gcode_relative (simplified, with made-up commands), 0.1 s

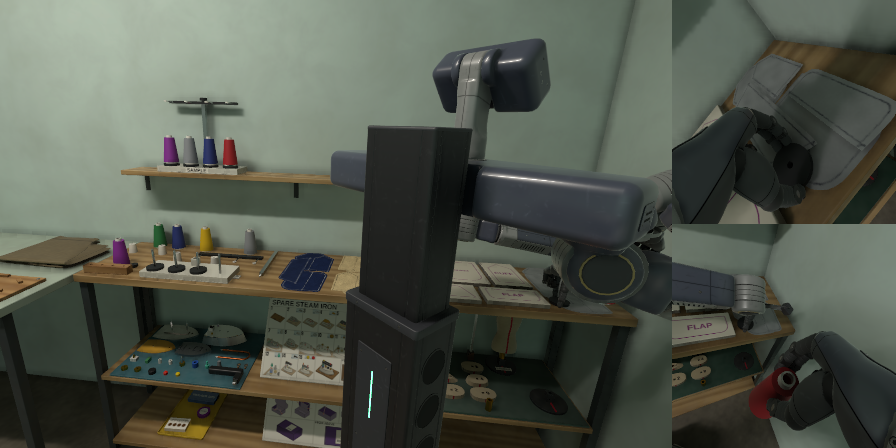R 399 -173 237, 0 26 -97, 100 0 0, 31, tips 15 23 124, 24 68 125, 6 69 125, -11 43 56, -22 42 51. L 657 -20 15, 1 1 -100, -91 -42 -1, 49, tips 15 -10 124, 24 -73 125, 6 -74 125, -10 -40 61, -21 -40 55. Base. Camera -546 -347 522, 61 75 -27, 78 -62 3

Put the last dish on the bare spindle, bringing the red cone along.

T1 G91 G1 X0.0 Y0.0 Z0.0 A0.0 B0.0 C0.0 S15.9
T2 G91 G1 X0.0 Y0.0 Z0.0 A0.0 B0.0 C0.0 S34.0
T2 M100 (ring) 0.0 -0.9 -1.3
T2 M100 (little) -0.3 -1.2 -1.9
